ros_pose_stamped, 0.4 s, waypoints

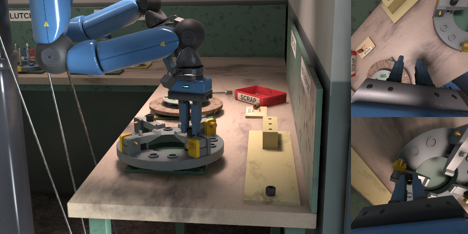R 385 -268 110, 0 0 -100, -86 52 0, 18. L 399 66 178, 38 -18 -91, -85 -45 -27, 30. Base. Camera 228 -1557 511, 9 96 -28, 99 -10 -2
right_pose: {position: {x: 0.3852, y: -0.2685, z: 0.1098}, orientation: {x: 0.492, y: -0.871, z: -0.001, w: 0.000}}
right_gripper: {position: 0.0176}
left_pose: {position: {x: 0.3994, y: 0.0664, z: 0.1777}, orientation: {x: -0.824, y: 0.524, z: -0.215, w: 0.025}}
left_gripper: {position: 0.0301}
base: {forward: 0.0000, left: 0.0000, turn_left: 0.000}

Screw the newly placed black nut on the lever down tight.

right_pose: {position: {x: 0.3870, y: -0.2682, z: 0.1097}, orientation: {x: 0.052, y: -0.999, z: -0.001, w: 0.000}}
right_gripper: {position: 0.0000}
left_pose: {position: {x: 0.4001, y: 0.0665, z: 0.1774}, orientation: {x: -0.824, y: 0.524, z: -0.215, w: 0.024}}
base: {forward: 0.0001, left: -0.0001, turn_left: 0.000}
